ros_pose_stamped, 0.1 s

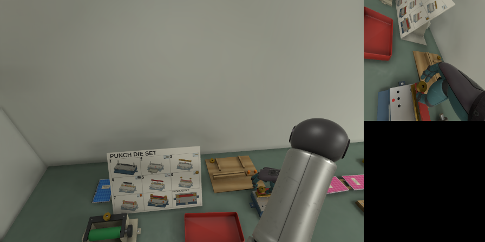R 436 -271 104, 0 0 -100, 63 78 0, 36, tips 15 21 124, 24 72 125, 6 72 125, -10 40 66, -21 39 59. Base. Camera 28 143 846, 79 -8 -61, -10 -100 0
pose: {position: {x: 0.4359, y: -0.2714, z: 0.1043}, orientation: {x: 0.333, y: 0.943, z: -0.001, w: 0.002}}
gripper: {position: 0.0360}
thumb: {thumb_x: 0.0154, thumb_y: 0.0212, thumb_z: 0.1242}
index: {index_x: 0.0239, index_y: 0.0722, index_z: 0.1252}
middle: {middle_x: 0.0064, middle_y: 0.0723, middle_z: 0.1249}
ring: {ring_x: -0.0095, ring_y: 0.0402, ring_z: 0.0659}
little: {little_x: -0.0208, little_y: 0.0395, little_z: 0.0595}
base: {forward: 0.0000, left: 0.0000, turn_left: 0.000}

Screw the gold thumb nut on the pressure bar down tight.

pose: {position: {x: 0.4339, y: -0.2728, z: 0.1044}, orientation: {x: 0.039, y: 0.999, z: -0.001, w: 0.001}}
gripper: {position: 0.0282}
thumb: {thumb_x: 0.0154, thumb_y: 0.0262, thumb_z: 0.1242}
index: {index_x: 0.0239, index_y: 0.0672, index_z: 0.1252}
middle: {middle_x: 0.0064, middle_y: 0.0683, middle_z: 0.1249}
ring: {ring_x: -0.0096, ring_y: 0.0403, ring_z: 0.0655}
little: {little_x: -0.0215, little_y: 0.0395, little_z: 0.0588}
base: {forward: 0.0000, left: -0.0001, turn_left: 0.000}
